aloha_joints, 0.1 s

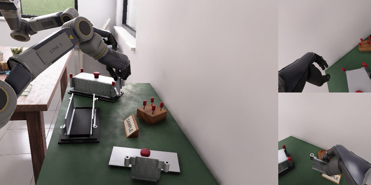R joints 39 42 -76 106 22 -68 59, 518 -31 175, 11 39 -92, 99 0 12, 0, tips 15 39 124, 24 53 125, 6 54 125, -10 43 56, -22 42 51. L joints 87 51 -91 117 32 -49 24, 508 270 204, 39 -5 -92, -92 11 -39, 20, tips 15 -29 125, 24 -64 126, 7 -64 126, -10 -40 66, -21 -39 60. Torso joints 677. Base. Camera 421 -765 426, 22 90 -38, 98 -20 8
[1.514, 0.891, -1.594, 2.041, 0.565, -0.855, 0.422, 0.20, 0.015, -0.029, 0.125, 0.024, -0.064, 0.126, 0.007, -0.064, 0.126, -0.010, -0.040, 0.066, -0.021, -0.039, 0.060, 0.674, 0.738, -1.318, 1.853, 0.386, -1.184, 1.023, 0.00, 0.015, 0.039, 0.124, 0.024, 0.053, 0.125, 0.006, 0.054, 0.125, -0.010, 0.043, 0.056, -0.022, 0.042, 0.051, 0.677, 0.000, 0.000, 0.000]

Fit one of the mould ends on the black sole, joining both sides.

[1.516, 0.890, -1.596, 2.040, 0.563, -0.854, 0.421, 0.20, 0.015, -0.029, 0.125, 0.024, -0.065, 0.126, 0.007, -0.064, 0.125, -0.010, -0.040, 0.066, -0.021, -0.039, 0.060, 0.708, 0.783, -1.350, 1.854, 0.557, -1.113, 0.868, 0.00, 0.016, 0.050, 0.120, 0.023, 0.047, 0.123, 0.006, 0.048, 0.122, -0.010, 0.043, 0.056, -0.021, 0.041, 0.051, 0.678, 0.000, 0.000, 0.000]
